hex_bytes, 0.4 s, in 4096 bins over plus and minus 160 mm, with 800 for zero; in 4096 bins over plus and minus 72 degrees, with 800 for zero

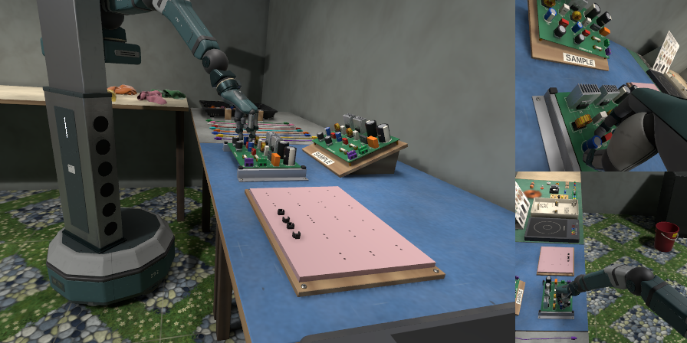R -20 193 865, 5 100 0, 75 -4 -66, 11, tips 15 29 124, 15 65 126, 7 44 68. Base. Camera 1044, 3 33 94, 100 -8 0

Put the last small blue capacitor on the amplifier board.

80D80B702800800800E0A7FF7EE8008008008007FB7FE81F800800800
